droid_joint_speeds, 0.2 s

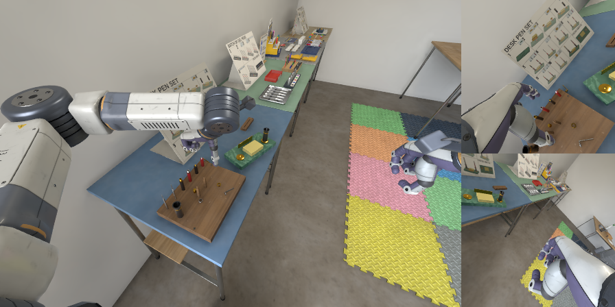R joints 136 76 -125 130 74 -68 56, 470 -300 1011, 0 1 -100, 100 1 0, 11, tips 18 28 107, 18 66 108, 6 43 74, -10 40 66, -21 39 59. L joints 94 36 -90 114 65 -115 127, 513 177 962, 0 0 -100, -57 -82 0, 86, tips 15 3 125, 24 -96 126, 6 -99 125, -10 -40 66, -21 -39 60. Torso joints 634. Head 12 44. Camera 131 17 1350, 71 15 -69, 21 -98 0

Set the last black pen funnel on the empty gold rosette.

[-0.06, 0.01, -0.04, 0.02, -0.09, 0.05, 0.04, 0.88, 0.000, 0.000, 0.000, 0.000, 0.000, 0.000, 0.000, 0.000, 0.000, 0.000, 0.000, 0.000, 0.000, 0.000, 0.000, 0.13, 0.17, -0.42, 0.44, 0.16, 0.15, 0.56, 0.29, 0.000, -0.019, 0.003, 0.000, 0.021, 0.003, 0.000, 0.029, 0.000, 0.000, 0.000, 0.000, 0.000, 0.000, 0.000, 0.029, 0.00, 0.00]
